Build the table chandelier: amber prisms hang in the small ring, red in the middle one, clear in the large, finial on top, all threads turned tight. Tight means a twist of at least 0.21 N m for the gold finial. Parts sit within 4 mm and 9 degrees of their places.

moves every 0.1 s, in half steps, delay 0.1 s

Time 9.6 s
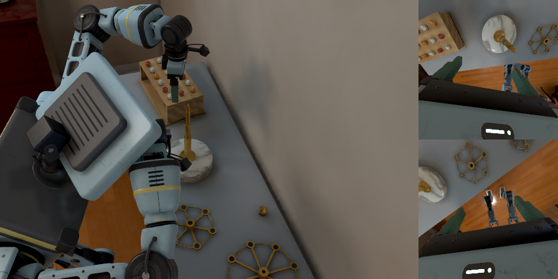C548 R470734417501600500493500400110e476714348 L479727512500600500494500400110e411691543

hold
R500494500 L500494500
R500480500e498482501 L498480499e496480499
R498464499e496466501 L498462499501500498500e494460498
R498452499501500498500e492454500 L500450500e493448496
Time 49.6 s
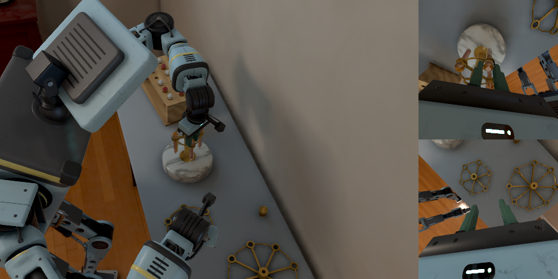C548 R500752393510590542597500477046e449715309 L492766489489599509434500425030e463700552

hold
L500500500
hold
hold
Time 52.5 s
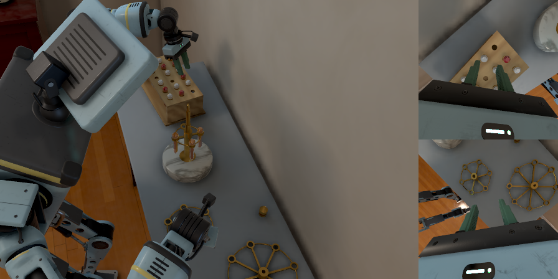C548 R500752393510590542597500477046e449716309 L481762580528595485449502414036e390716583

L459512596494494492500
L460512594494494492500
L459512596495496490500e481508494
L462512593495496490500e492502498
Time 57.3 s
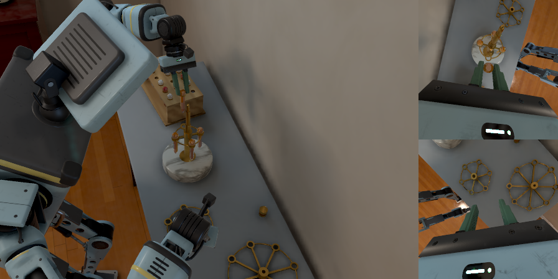C548 R500752393510590542597500477046e449716309 L483737515517589457407500464021e411708583

L505524474498504499500
L500518494
hold
hold
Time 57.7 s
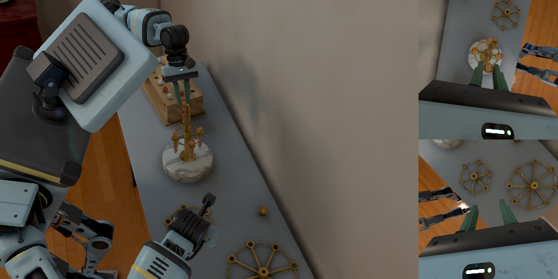C548 R500752393510590542597500477046e449716309 L484741509515588455405500468021e417706581

hold
L502510499
L502522499
L502532499
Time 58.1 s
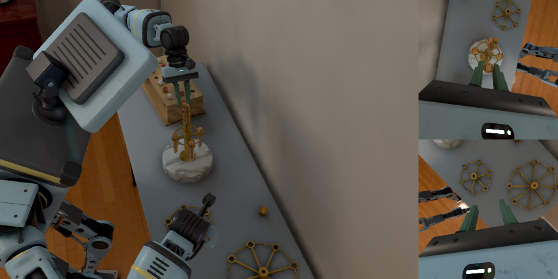C548 R500752393510590542597500477046e449716309 L485742509515588456405500468021e417706581

L501538498
L500552500
L500566500
L500570500
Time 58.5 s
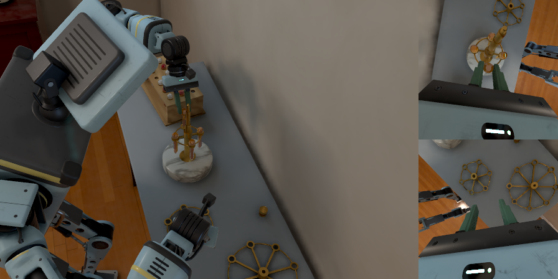C548 R500752393510590542597500476046e449716309 L485750509515588456405500468021e416707582

L499564502
L499550502
L500532500500500500512
L498514499
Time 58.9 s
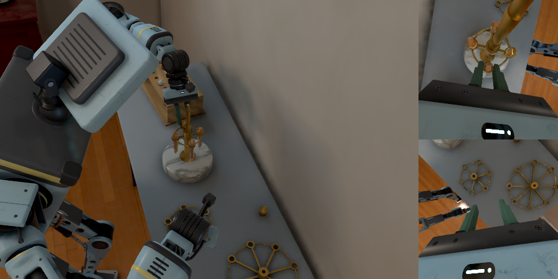C548 R500752393510590542597500476046e449716309 L485765509515588455405500468021e416709582

hold
L500500500
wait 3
R496518520502500501504 L500478506
R492540541502498499500 L503458520
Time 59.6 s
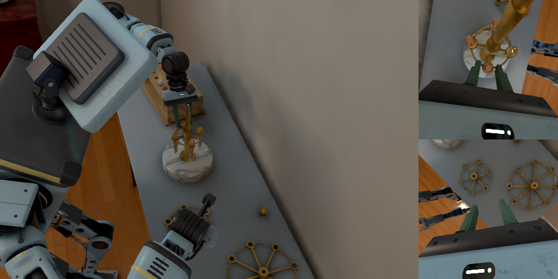C548 R500752393510590542597500477046e449716309 L485766509515588455405500468033e416710582

R489558559502498499500 L507462548502500501500
R485566571504498499500 L510478578
R484570575504498499500 L514486596502500501500
R484570577504498499500e532534541 L514486602
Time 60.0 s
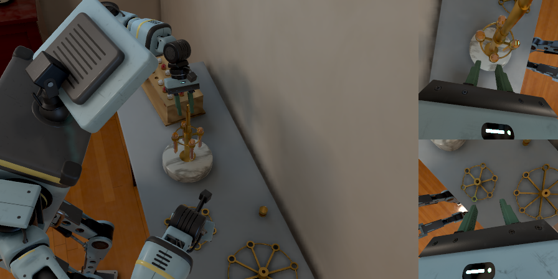C548 R498763405510589545598500478050e454722315 L486759519515589456405500468033e411710582

R484570575504498499500 L513488604502500501500
R484570575 L513488604504500501500
R485570573504498499500 L513486604
R487566565 L514486602
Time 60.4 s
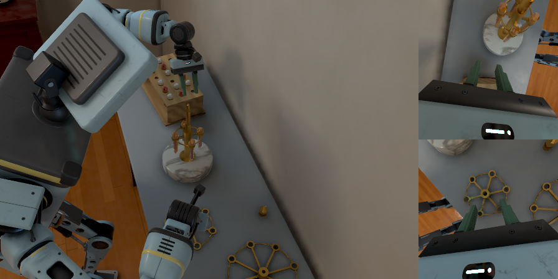C548 R495779422510588547598500479050e461731325 L489756542515589457405500468033e406712583

R491556543502500499500 L512488600502500501500
R496540522 L512488595504500501500
R498522506 L510490578
R500506500 L508494557
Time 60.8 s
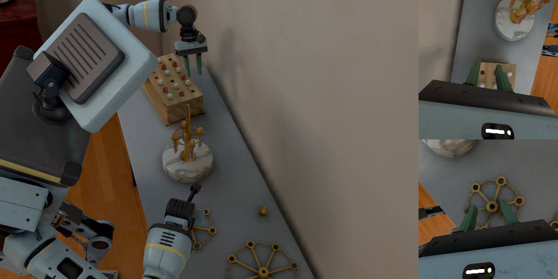C548 R493791432510587549598500480050e463739332 L492753561514589458405500468033e407711583

L506496531
hold
hold
hold
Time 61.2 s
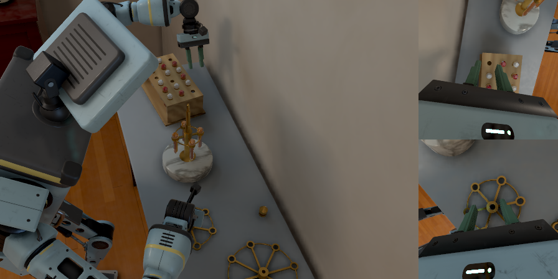C548 R493793432510587549598500480050e463740333 L493752572514590458405500468033e410710583

hold
hold
R507518498
R512536495
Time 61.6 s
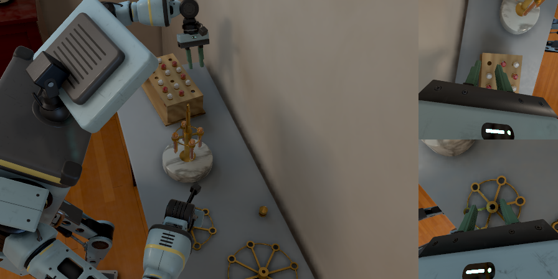C548 R493793432510587549598500480050e463740332 L494752572514590459405500468033e410710583

R507540498
R502534499
R500520500
R500506500
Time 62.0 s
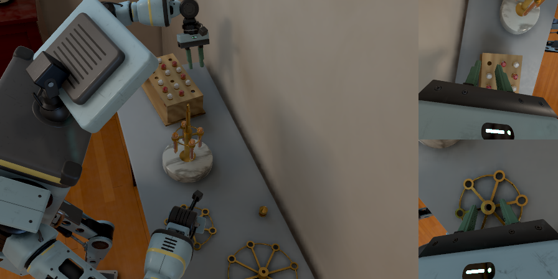C548 R494801431510587549598500480050e462743333 L494752572514590459405500468033e410710583

hold
R500500500500500500460
R500500500500500500460
R500500500500500500460
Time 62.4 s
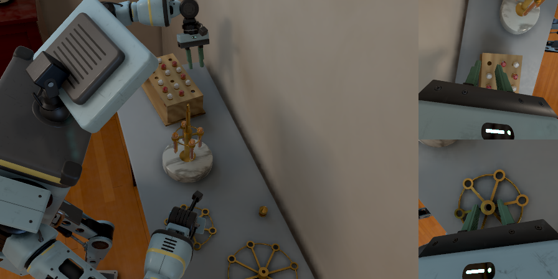C548 R495801431510587549598500480033e461744333 L494752572514590459405500468033e410710583

hold
R500496500e502490499
R500476500
R499450502
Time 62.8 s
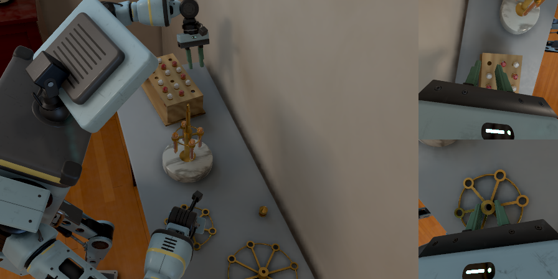C548 R494800431510587549598500480028e462743333 L494751572514590459405500468033e409710583

R497426512
R494406521
R492396529
R490398533e529450523
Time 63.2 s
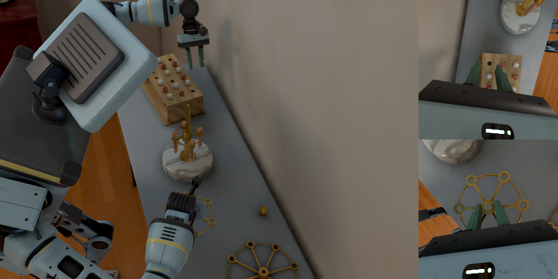C548 R493783435510587549598500480027e465736334 L494752572514590459405500468033e409710583

R490400535e529446527
R490400535e526448531
R490400535e524448532
R490398535e521444533
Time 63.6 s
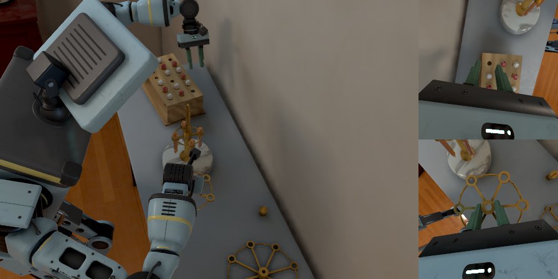C548 R491761442510587549598500480027e471725340 L494752572514590459405500468033e410710583

R492400533e518444537
R492400535e516442538
R491402537e514442544
R491404543e513442550
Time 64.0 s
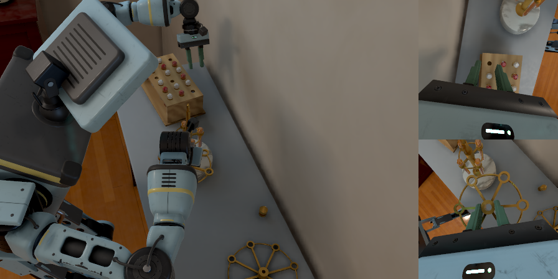C548 R489739450510587549598500480027e475713348 L494752572514590459405500468033e409710583

R493418558e512446566
R496432576e510450580
R498456591
R502476601
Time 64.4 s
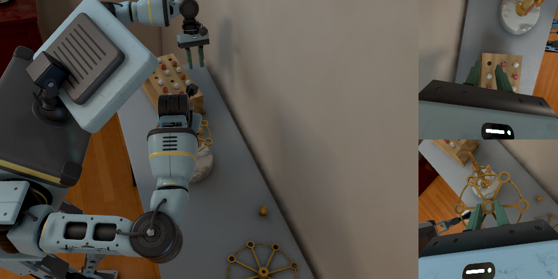C548 R488722464510587549598500480027e478700362 L494752572514590459405500468033e410710583

R504490606
R505500604
R504504599e485492594
R505504591e480492588
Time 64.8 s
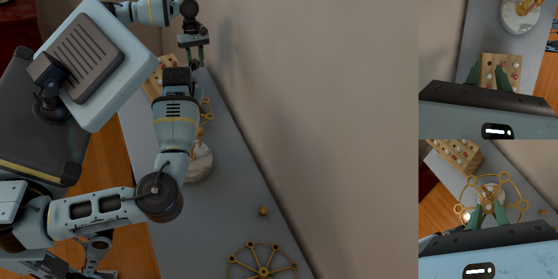C548 R489720487510587549598500480027e477697385 L494752572514590459405500468033e410710583

R505512562e485496558
R504518528e494504527
R502512507
hold
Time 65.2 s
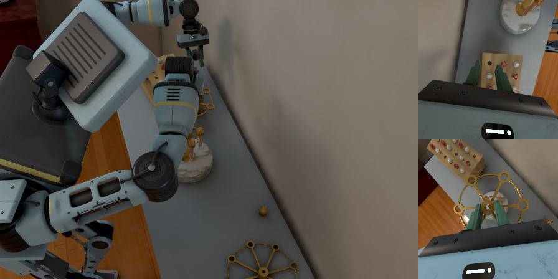C548 R489723499510587549598500480027e474696399 L493752572514590459405500468033e409710583

hold
hold
R502500501500496500500
R502500501500492500500
R499502502500492500500
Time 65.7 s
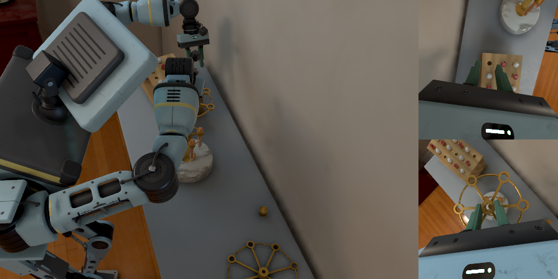C548 R489724499509587549598500481027e474697399 L494752572514590459405500468033e409710583

R498502501500492500500
hold
R500498500500496500500
R500502500500492500500
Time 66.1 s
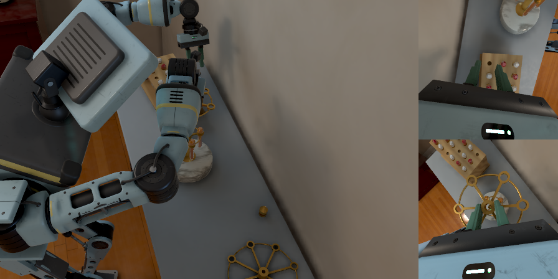C548 R489724499507587549599500487027e474698399 L494752572514590459405500468033e409710583

R500508500
R500528500502494501500
R500544500502492501500
R500538500
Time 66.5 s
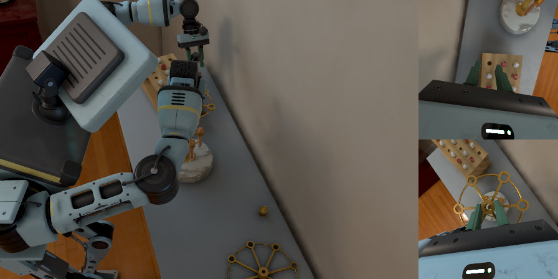C548 R489727500504587550600500491027e475700399 L494752572514590459405500468033e409710583

R500520500
R500508500
hold
hold
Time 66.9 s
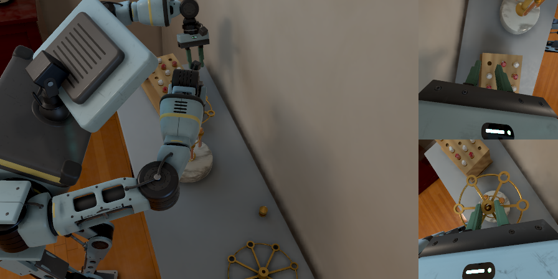C548 R489733500503586550600500494027e475704398 L494752572514590459405500468033e409710583

R497502495
R498504493
R499504496
R498504499
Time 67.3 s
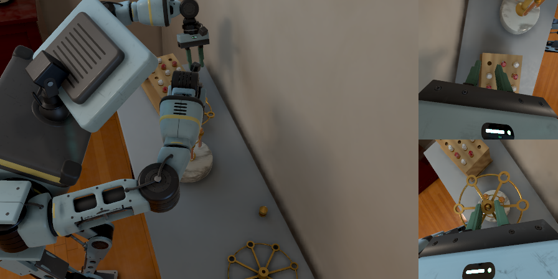C548 R489734499503586550600500493027e476705398 L494752572514590459405500468033e409710583

R499502502
R499504504
R499506504
R499510502
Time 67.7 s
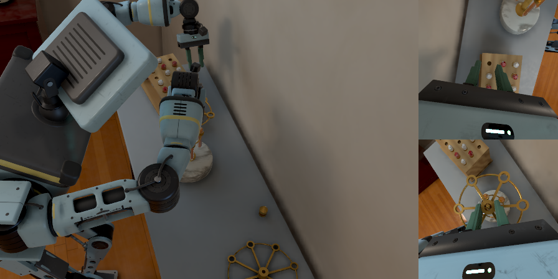C548 R489735499503586550600500493027e476705398 L493751572514590459405500468033e410710583

hold
hold
R499524502
R499538502
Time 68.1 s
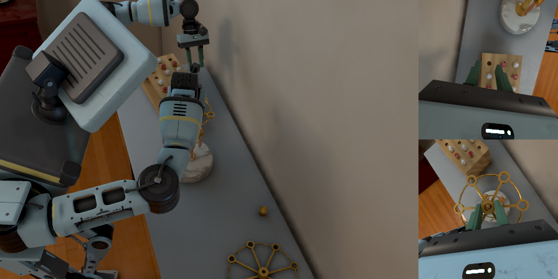C548 R489735499503586551600500493027e476705397 L493751572514590459405500468033e409710583

R499556504496498501500e501520504
R498576506e500526508
R498566506
R497542503500500500500
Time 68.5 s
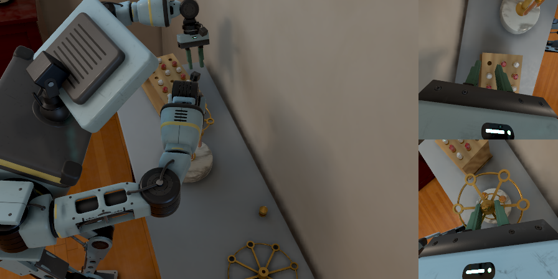C548 R489745499503587549600500494027e476709397 L494752572514590459405500468033e409710583

R497532503
R499522504500500500519
R497512503
hold
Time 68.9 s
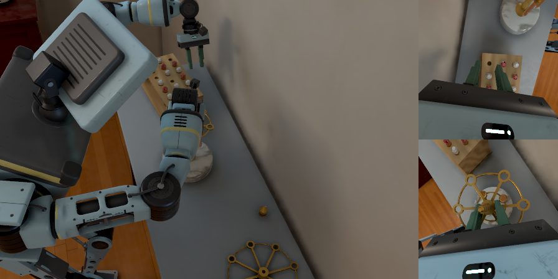C548 R489751500503587549600500494036e476713397 L494751572514590459405500468033e410710583

hold
hold
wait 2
R505482497 L490514493505492504503
R505462489 L476530483509486505500
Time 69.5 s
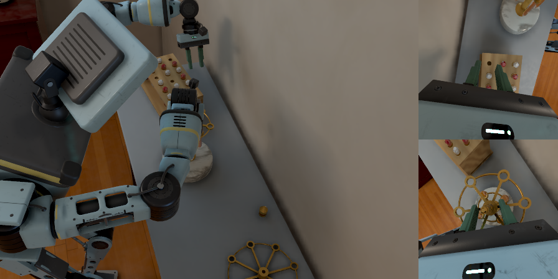C548 R488751500503587550600500494046e476713397 L493751572514590459405500468033e409710583

R505466462 L464540475513480506500
R506486431498500499500e515492434 L457546471515476506500
R512500410e517498415 L457548469514476508500e452516499
R513506400498500501500e511506405 L462546472514478508500e466506502
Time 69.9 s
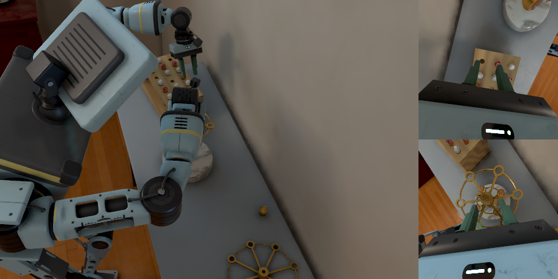C548 R490745492503587549600500494046e478711390 L486760567515594470411500455036e401715583

R512508397e505510404 L474542482509486505500
R512508397498498501500 L488534492504494501500
R512510397496498501500 L494520498
R512510397 L498508499
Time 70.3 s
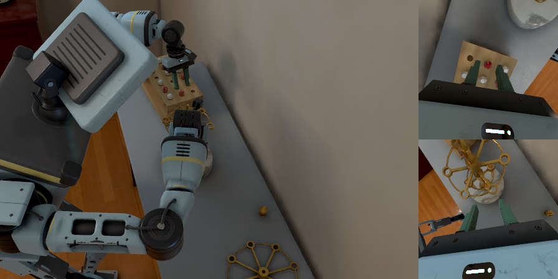C548 R492746469503588548600500494046e479712368 L480769563515597478417500445036e395716583

R512508397
R512508397498500501500e477504410
R512508397496500501500e471500414
R512508397e466504417 L500498500
